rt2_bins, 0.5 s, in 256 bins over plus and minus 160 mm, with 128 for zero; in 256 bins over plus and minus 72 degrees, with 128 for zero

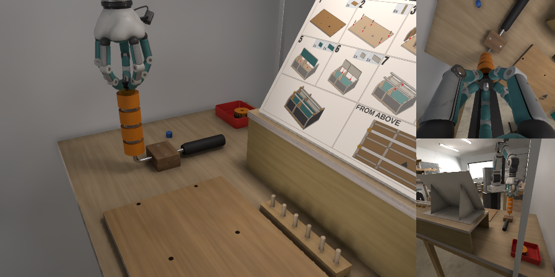R 563 -113 224, 0 0 -100, -90 -43 0, 29, tips 0 -23 145, 22 -6 145, 13 19 146, -13 18 146, -21 -7 145. Base. Camera -80 -498 455, 85 27 -45, 30 -96 0

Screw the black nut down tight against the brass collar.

0 128 128 128 128 128 230 198 128 128 129 129 128 129 129 129 129 128 129 129 127 127 129 128 128 128
